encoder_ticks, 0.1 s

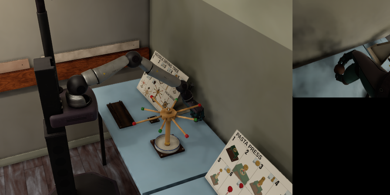R joints -13 79 -29 51 -1 31 62, 768 -57 820, 0 6 -100, 66 -75 -4, 31, tips 15 23 124, 24 69 125, 7 69 125, -10 43 56, -22 42 51. Torso joints 740. Base. Camera -45 -1614 2115, 25 80 -55, 95 -30 0
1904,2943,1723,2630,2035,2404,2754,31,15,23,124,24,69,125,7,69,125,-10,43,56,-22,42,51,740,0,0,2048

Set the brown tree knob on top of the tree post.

1941,2852,1777,2700,2017,2363,2625,16,17,43,119,22,58,122,6,61,122,-10,43,56,-21,41,51,740,0,0,2048
